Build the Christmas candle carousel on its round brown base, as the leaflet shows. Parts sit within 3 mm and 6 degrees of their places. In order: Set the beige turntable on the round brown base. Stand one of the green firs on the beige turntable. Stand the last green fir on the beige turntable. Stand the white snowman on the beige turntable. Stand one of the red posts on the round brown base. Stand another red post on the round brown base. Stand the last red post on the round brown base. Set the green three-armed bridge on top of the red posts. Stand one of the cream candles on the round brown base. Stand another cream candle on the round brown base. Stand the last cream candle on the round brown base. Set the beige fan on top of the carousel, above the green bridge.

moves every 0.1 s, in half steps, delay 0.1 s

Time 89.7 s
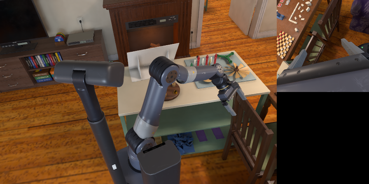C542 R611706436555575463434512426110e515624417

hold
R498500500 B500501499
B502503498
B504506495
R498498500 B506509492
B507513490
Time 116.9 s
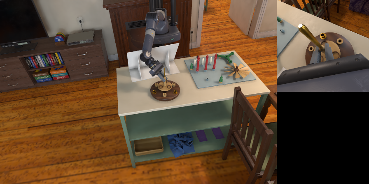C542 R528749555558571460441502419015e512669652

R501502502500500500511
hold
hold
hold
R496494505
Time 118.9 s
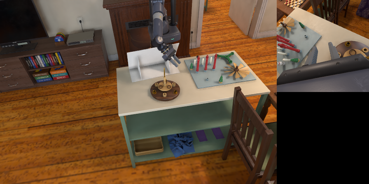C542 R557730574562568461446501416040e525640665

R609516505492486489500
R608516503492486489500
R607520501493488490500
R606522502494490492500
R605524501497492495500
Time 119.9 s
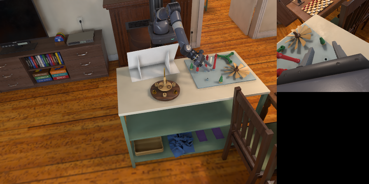C542 R615745573575558467459500409058e553657657

R560540488
R536528490
R517516493
hold
hold
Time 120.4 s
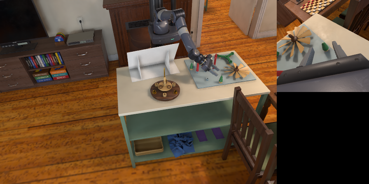C542 R628754570574558466459500409058e561669654

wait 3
R496498502
hold
hold
R498496501
hold
R500500500
R510512497
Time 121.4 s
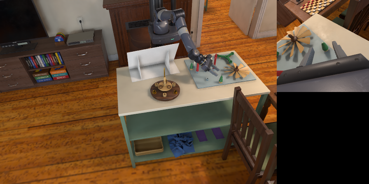C542 R627754570575557466459500409058e561670654

R521524493
R527528490
R525526491
R521522493
R517518493500500500478
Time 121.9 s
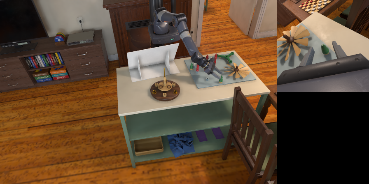C542 R633760567575558466459500409058e564678653

R512512496
R507506496
hold
hold
R499498503
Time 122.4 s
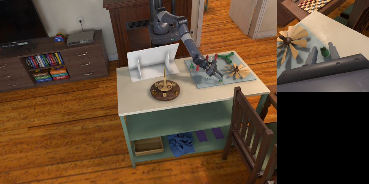C542 R636763566574558467459500409036e566684653

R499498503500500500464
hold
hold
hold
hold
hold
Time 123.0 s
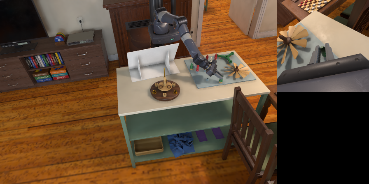C542 R636763566574558467459500409017e566684653

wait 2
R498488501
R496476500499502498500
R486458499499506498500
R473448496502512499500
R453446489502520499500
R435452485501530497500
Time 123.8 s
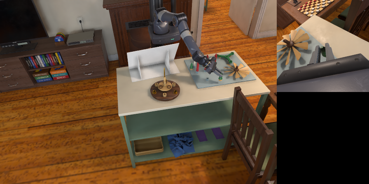C542 R632754565572557462453501412018e564672654

R425458483503534496500
R425466483501536497500
R430472483502536499500
R431476485500536500500
R432478484501536502500
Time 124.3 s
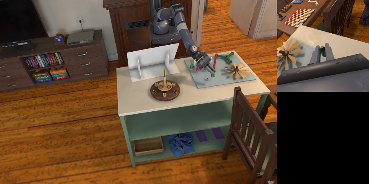C542 R615745561560556443429503429017e559660657

R433480486501538502500
R437482488501536502500
R437486488501536502500
R436486487501536502500
R435490489501536502500
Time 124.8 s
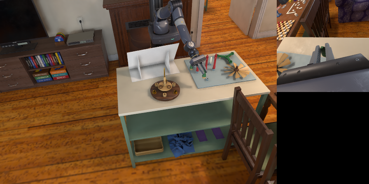C542 R597740556536558427410502457017e557652661

R436488491499536503500
R438488490496534502500
R441490491496534500500
R436492491496536500500
R434492490496536502500
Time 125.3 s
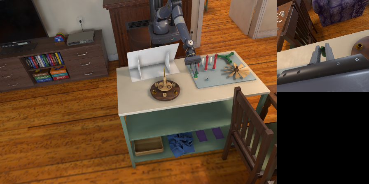C542 R581738553510557418401501489017e556649662

R434494490496536502500
R433496493496536502500
R433498493498536501500
R430500492500536500500
R426502494499538498500
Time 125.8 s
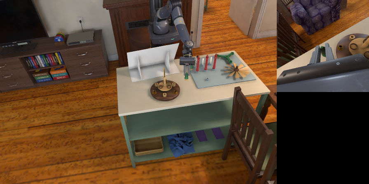C542 R563737550481555418403500523017e555651661

R426506494499536498500
R425510495500536500500
R423518496502534499500
R427528498504532498500
R444530501504524498500
